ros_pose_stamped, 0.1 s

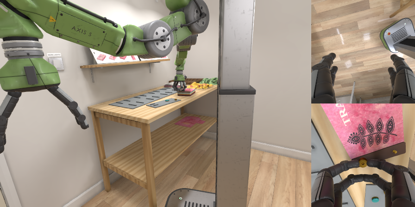R 235 -675 38, 5 10 -99, -87 50 0, 14, tips 18 -15 130, 18 15 130, -18 5 129, -18 -5 129. L 291 509 195, 0 0 -100, -56 -83 0, 126, tips 18 74 147, 18 -74 147, -18 -74 147, -18 74 147. Base. Camera -43 743 324, 32 -91 -25, -95 -31 -7
right_pose: {position: {x: 0.2354, y: -0.6747, z: 0.0381}, orientation: {x: -0.501, y: 0.864, z: 0.030, w: 0.047}}
right_gripper: {position: 0.0138}
right_thumb: {thumb_x: 0.0179, thumb_y: -0.0147, thumb_z: 0.1301}
right_index: {index_x: 0.0184, index_y: 0.0151, index_z: 0.1304}
right_middle: {middle_x: -0.0184, middle_y: 0.0052, middle_z: 0.1288}
right_ring: {ring_x: -0.0184, ring_y: -0.0052, ring_z: 0.1292}
left_pose: {position: {x: 0.2907, y: 0.5088, z: 0.1947}, orientation: {x: -0.955, y: 0.295, z: 0.000, w: 0.000}}
left_gripper: {position: 0.1261}
left_thumb: {thumb_x: 0.0184, thumb_y: 0.0740, thumb_z: 0.1466}
left_index: {index_x: 0.0184, index_y: -0.0741, index_z: 0.1465}
left_middle: {middle_x: -0.0184, middle_y: -0.0741, middle_z: 0.1465}
left_ring: {ring_x: -0.0184, ring_y: 0.0741, ring_z: 0.1465}
base: {forward: 0.0000, left: 0.0000, turn_left: 0.000}

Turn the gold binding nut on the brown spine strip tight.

right_pose: {position: {x: 0.2354, y: -0.6750, z: 0.0381}, orientation: {x: -0.501, y: 0.864, z: 0.029, w: 0.046}}
right_gripper: {position: 0.0000}
right_thumb: {thumb_x: 0.0179, thumb_y: -0.0132, thumb_z: 0.1291}
right_index: {index_x: 0.0184, index_y: 0.0121, index_z: 0.1294}
right_middle: {middle_x: -0.0184, middle_y: 0.0032, middle_z: 0.1273}
right_ring: {ring_x: -0.0184, ring_y: -0.0027, ring_z: 0.1282}
left_pose: {position: {x: 0.2908, y: 0.5088, z: 0.1946}, orientation: {x: -0.955, y: 0.295, z: 0.000, w: 0.000}}
base: {forward: -0.0002, left: -0.0001, turn_left: 0.000}
